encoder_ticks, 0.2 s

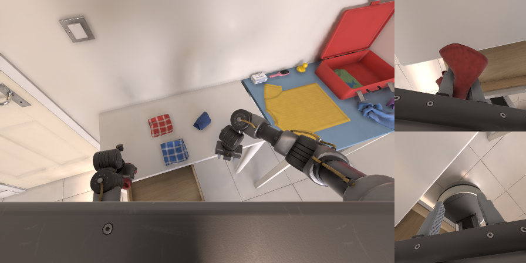R joints 38 15 -64 73 -83 -51 -31, 426 -144 832, -2 -6 -100, -25 -97 7, 60. L joints -11 -3 11 107 0 -96 -19, 331 309 844, 0 -1 -100, -14 -99 1, 19. Torso joints 944. Base. Head 0 60. Camera 117 0 1623, 50 0 -87, 0 -100 0
2483,2218,1320,2882,1098,1472,1699,60,1920,2019,2174,3268,2047,957,1830,19,944,0,0,2048,2048,2730

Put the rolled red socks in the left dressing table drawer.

2483,2218,1320,2882,1099,1472,1699,60,1849,2017,2141,3311,2081,985,1919,17,944,0,0,2048,2048,2730
